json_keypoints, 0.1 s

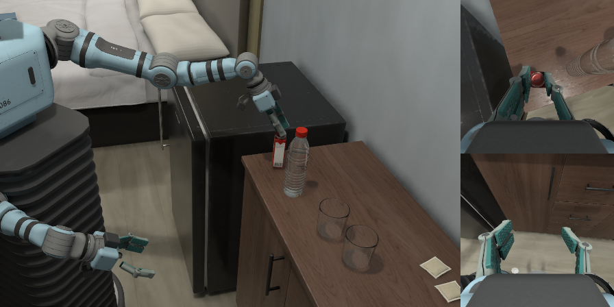R 480 -22 794, 53 65 -55, 78 -63 0, 90. L 609 499 965, 45 23 -86, 45 -89 0, 26. Camera 1050 -658 1717, -38 72 -57, 87 49 4
{"right": {"points": [417.4, -99.9, 860.0, 438.0, 12.4, 794.0, 522.9, -56.8, 793.7]}, "left": {"points": [555.1, 472.1, 1068.2, 619.7, 478.9, 964.8, 599.0, 519.7, 964.7]}}

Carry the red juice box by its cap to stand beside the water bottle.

{"right": {"points": [417.1, -100.2, 860.1, 437.7, 12.2, 794.1, 522.7, -57.0, 793.8]}, "left": {"points": [554.7, 472.3, 1067.8, 616.9, 484.1, 964.4, 601.2, 515.0, 964.3]}}
